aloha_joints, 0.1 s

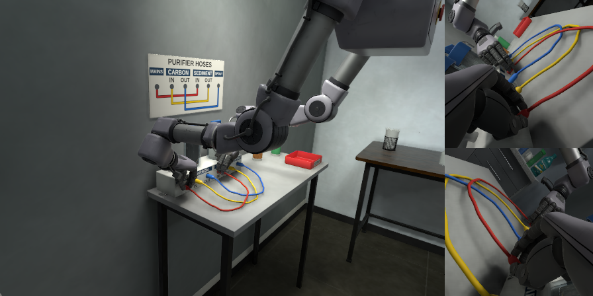R joints 20 -6 65 48 -82 -111, 484 -59 42, 23 28 -93, -21 95 23, 6, tips 15 39 122, 22 61 126, 5 58 125, -12 43 55, -28 40 51. L joints 16 5 71 57 -80 -105, 481 150 42, 24 -24 -94, 5 97 -24, 6, tips 13 -37 124, 21 -59 126, 5 -58 126, -12 -44 55, -28 -40 51. Torso joints 569. Base. Camera -129 755 421, 58 -76 -27, -79 -62 4
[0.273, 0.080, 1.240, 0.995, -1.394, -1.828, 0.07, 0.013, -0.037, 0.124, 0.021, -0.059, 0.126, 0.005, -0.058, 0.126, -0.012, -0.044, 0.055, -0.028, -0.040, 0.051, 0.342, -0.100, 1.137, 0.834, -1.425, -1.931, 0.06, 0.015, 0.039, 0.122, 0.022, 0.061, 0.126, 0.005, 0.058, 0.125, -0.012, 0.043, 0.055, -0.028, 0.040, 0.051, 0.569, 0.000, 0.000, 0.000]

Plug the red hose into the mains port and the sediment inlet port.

[0.304, 0.079, 1.212, 0.986, -1.373, -1.836, 0.00, 0.021, -0.081, 0.097, 0.019, -0.032, 0.114, 0.005, -0.032, 0.111, -0.012, -0.043, 0.056, -0.027, -0.039, 0.051, 0.339, -0.100, 1.148, 0.829, -1.418, -1.932, 0.00, 0.021, 0.075, 0.100, 0.019, 0.035, 0.114, 0.005, 0.037, 0.113, -0.012, 0.043, 0.056, -0.027, 0.040, 0.051, 0.569, 0.000, 0.000, 0.000]
